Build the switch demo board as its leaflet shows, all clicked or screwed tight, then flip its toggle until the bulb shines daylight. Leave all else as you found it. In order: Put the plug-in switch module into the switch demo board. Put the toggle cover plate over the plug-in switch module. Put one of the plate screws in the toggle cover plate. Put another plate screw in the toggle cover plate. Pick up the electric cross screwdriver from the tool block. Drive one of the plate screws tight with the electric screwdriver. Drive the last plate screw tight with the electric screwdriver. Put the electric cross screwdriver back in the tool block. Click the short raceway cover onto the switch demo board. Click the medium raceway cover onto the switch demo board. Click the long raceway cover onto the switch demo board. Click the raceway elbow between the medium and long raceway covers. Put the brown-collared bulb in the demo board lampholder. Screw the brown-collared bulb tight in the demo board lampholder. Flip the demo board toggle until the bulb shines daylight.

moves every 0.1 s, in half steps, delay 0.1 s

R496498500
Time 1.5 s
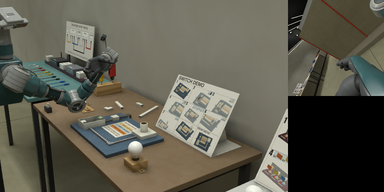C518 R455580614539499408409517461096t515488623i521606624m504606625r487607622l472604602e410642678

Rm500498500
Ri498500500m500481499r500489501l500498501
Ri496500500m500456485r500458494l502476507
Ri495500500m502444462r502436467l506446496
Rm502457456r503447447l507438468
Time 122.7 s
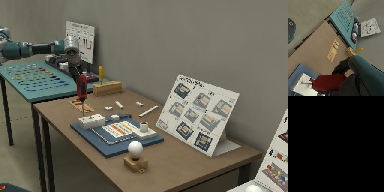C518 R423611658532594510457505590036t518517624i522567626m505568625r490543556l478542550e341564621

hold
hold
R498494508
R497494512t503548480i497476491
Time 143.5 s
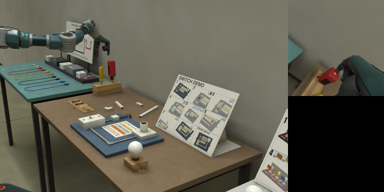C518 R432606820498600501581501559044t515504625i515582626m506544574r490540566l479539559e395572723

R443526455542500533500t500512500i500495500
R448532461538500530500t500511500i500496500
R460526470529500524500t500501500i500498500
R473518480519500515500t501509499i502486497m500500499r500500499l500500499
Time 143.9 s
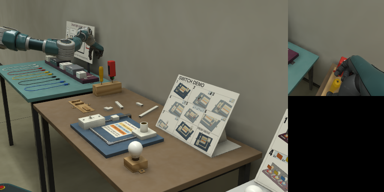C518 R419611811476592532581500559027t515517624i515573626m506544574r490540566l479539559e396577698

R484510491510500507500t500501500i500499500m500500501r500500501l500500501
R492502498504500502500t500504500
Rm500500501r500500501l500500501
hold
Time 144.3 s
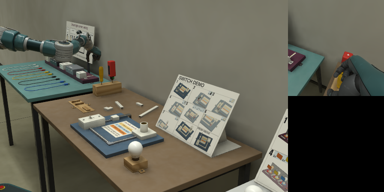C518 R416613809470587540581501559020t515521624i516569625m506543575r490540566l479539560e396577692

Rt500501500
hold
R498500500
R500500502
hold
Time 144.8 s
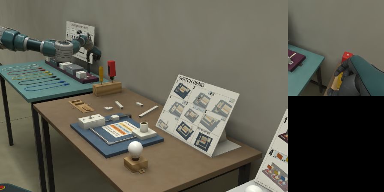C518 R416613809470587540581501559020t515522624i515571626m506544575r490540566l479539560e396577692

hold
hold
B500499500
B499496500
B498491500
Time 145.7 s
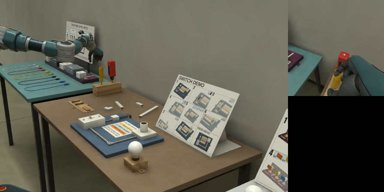C518 R420613805470587540581501559020t515522624i515571626m506544575r490540566l479539560e400577689

B495471500
B494467500
B493464501
B493461501
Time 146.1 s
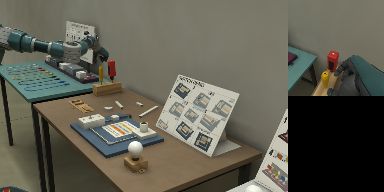C518 R432614796470587540581501559020t515522624i515571626m506544575r490540566l479539560e413577678

R496498498 B493459500
B492457500
B491455500
B491453501
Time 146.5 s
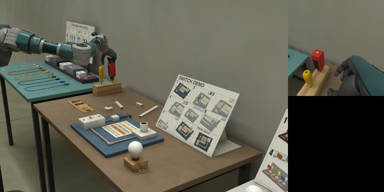C518 R444614787470587540581501559020t515522624i515571626m506544575r490540566l479539560e424577670

B491452501
B491451501
B491451500
B491451500
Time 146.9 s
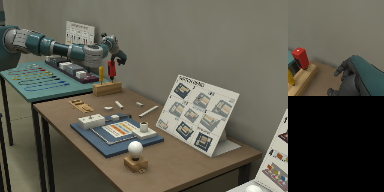C518 R461614773470587540581501559020t515522624i515571626m506544575r490540566l479539560e441577657

B491452500
B491453501
B492454501
B492455500
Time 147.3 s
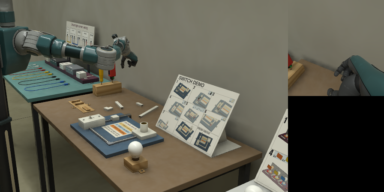C518 R478614760470587540581501559020t515522624i515571626m506544575r490540566l479539560e458577643

B492458500
B493460500
B493463501
B494466501
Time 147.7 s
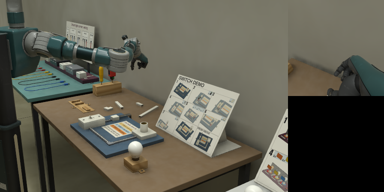C518 R492614749470587540581501559020t515522624i515571626m506544575r490540566l479539560e473577632

B494470500
B495473500
B496477500
B497481500
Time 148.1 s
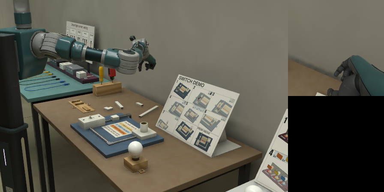C518 R503614740470587540581501559020t515522624i515571626m506544575r490540566l479539560e484578623

B497486500
B498490501
B499494500
hold
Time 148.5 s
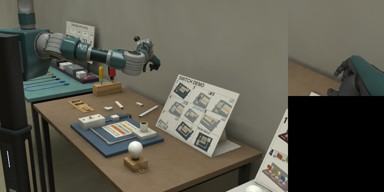C518 R508614736470587540581501559020t515522624i515571626m506544575r490540566l479539560e489578619

hold
hold
R494512504
R492530508498500498500
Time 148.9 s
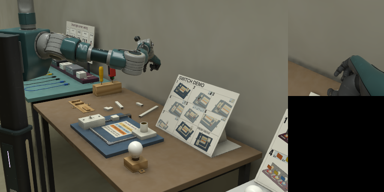C518 R509613736470587540581501559020t515522624i515571626m506544575r490540566l479539560e490577619

R485556517494500496500
R479576525492500494500
R472590530492500494500
R472596532492500494500
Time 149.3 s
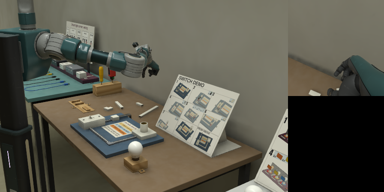C518 R506625739472589537580501559020t515522624i515571626m506544575r490540566l479539560e489582624

R472600532492500494500
R472600532492500492500
R474592531492500492500e481540547
R476582527492500494500e479536545
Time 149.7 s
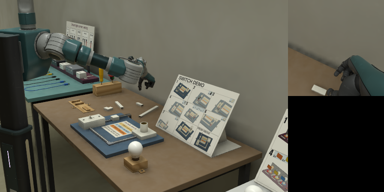C518 R501647747476592531580500560020t515522624i515571626m506544575r490540566l479539560e485593633

R483558519e482528533
R487540511498502496500e487518521
R494518504e493510512
hold
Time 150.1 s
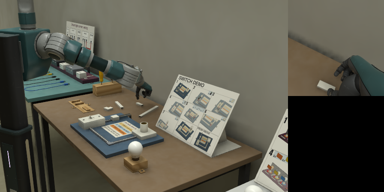C518 R498661751479594528580500559020t515522624i515571626m506544575r490540566l479539560e482599641

R498498500500500500500
hold
hold
R496498498
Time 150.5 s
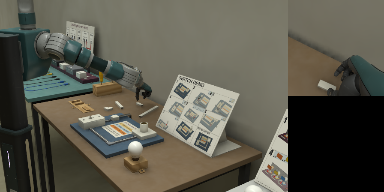C518 R498662751480594528580500559020t515522624i515571626m506544575r490540566l479539560e481599641

hold
R496502498
R494510502
R492518504
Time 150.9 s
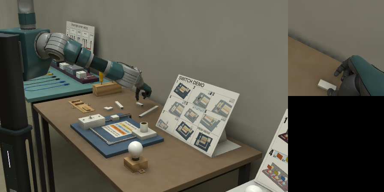C518 R497662751480594528580500559020t515522624i515571626m506544575r490540566l479539560e481599641

R492526504
R492530504
R492528502
R492522502t500505500i500494500
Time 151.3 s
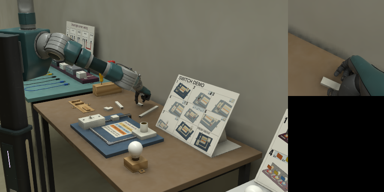C518 R496669752480594528580500559020t515522624i515571626m506544575r490540566l479539560e480602643

R496514502
R496506502i500494500
Rt499504500i500494500
Rt499504500i500494500
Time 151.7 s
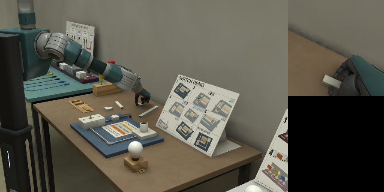C518 R496671753480594528580500559013t515526624i515565626m506543575r490540566l479539560e478604644

Rt499504500i500493500
Rt500505500i501493500
Rt500501500i500497500
R498502498t501508498i502491497m500500499r500500499l500500499
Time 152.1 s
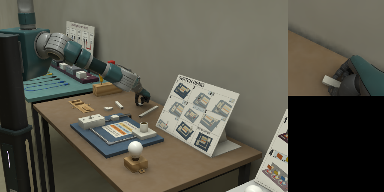C518 R496671753480594528580500559008t515529625i516560627m506543575r490540566l479539560e478604644

Rt501516495i503484494m500500497r500500497l500500497
Rt502522492i504480491l501500497
Rm500500497r500500497
Rt501522493i502480492m500500497r500500497l501501497
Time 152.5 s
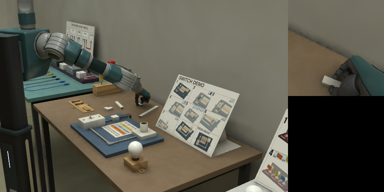C518 R495671753480594528580500559006t516530624i518558626m506543572r490540564l479539557e478604644

R498496498t502521493m500500497
R498486498m500500497r500500497
R492474494496494496500t502518495i503481493m500500497r500500497l500500498
R485460483489488489500t501511497i502487496m500500497l500500498
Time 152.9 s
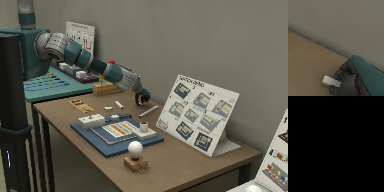C518 R495669752480595526579500561006t515531624i516559626m506544568r490540560l479540554e479603643

R476458469479480481500t502510498i502489497m500500497r500501497l500500498
R465466454471472474500t502511497i502489496m500500497l500500498
R457474441468464468500t502514496i502486495m500500497l500501498e519466481
R452482433468460462500t502516495i503485494m500501498r499501499e517468477
